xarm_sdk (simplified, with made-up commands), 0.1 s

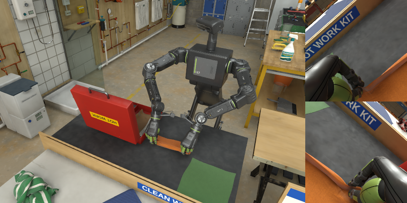R 646 -88 26, -1 5 -100, 99 15 0, 0, tips 15 35 125, 23 50 126, 6 51 125, -10 43 56, -22 42 51. L 641 104 41, 0 -7 -100, -100 9 -1, 0, tips 13 -37 123, 23 -48 125, 6 -51 123, -10 -43 56, -22 -42 51. Base. Camera 1512 396 996, -72 -42 -56, -51 86 1
right.set_servo_cartesian([646.5, -88.5, 25.6, 179.9, -3.0, 98.5])
right.set_gripper_position(0)
right.move_thumb(14.6, 35.5, 125.0)
right.move_index(22.8, 49.9, 125.6)
right.move_middle(5.7, 51.0, 125.2)
right.move_ring(-9.8, 42.9, 56.0)
right.move_little(-21.9, 41.8, 51.1)
left.set_servo_cartesian([640.7, 104.3, 41.4, -179.5, -4.2, -95.2])
left.set_gripper_position(0)
left.move_thumb(13.4, -37.1, 122.9)
left.move_index(22.9, -48.2, 125.0)
left.move_middle(6.4, -50.8, 123.1)
left.move_ring(-10.5, -43.0, 55.8)
left.move_little(-22.1, -42.0, 50.8)
base.move(0.0, 0.0, 0.0)

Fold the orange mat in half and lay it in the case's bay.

right.set_servo_cartesian([641.5, -88.8, 22.4, 180.0, -2.9, 98.5])
right.move_thumb(17.4, 58.5, 116.4)
right.move_index(20.4, 39.3, 121.4)
right.move_middle(5.2, 42.0, 120.4)
right.move_ring(-9.9, 43.1, 55.9)
right.move_little(-21.5, 41.7, 51.1)
left.set_servo_cartesian([636.7, 104.2, 45.3, -179.6, -4.2, -95.2])
left.move_thumb(17.3, -51.7, 118.1)
left.move_index(20.1, -38.0, 121.0)
left.move_middle(5.9, -46.8, 121.0)
left.move_ring(-10.7, -43.3, 55.6)
left.move_little(-21.5, -41.4, 51.0)
